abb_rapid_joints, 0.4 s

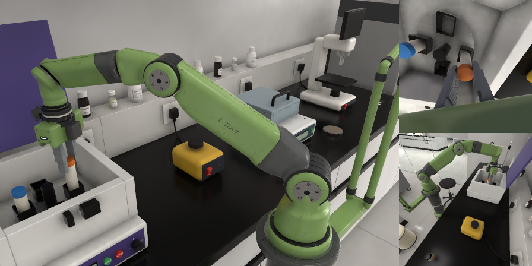R joints -29 53 49 -28 94 -28, 479 270 193, 0 0 -100, 49 -87 0, 28. Camera -243 508 654, 65 -60 -47, -68 -73 0
MoveAbsJ [-29.4,53.1,48.6,-28.2,93.8,-28.2], vmax, fine, tool0;
g_MoveTo 28.3;

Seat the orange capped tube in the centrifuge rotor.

MoveAbsJ [-29.4,54.1,52.0,-25.9,88.0,-25.9], vmax, fine, tool0;
g_MoveTo 22.5;
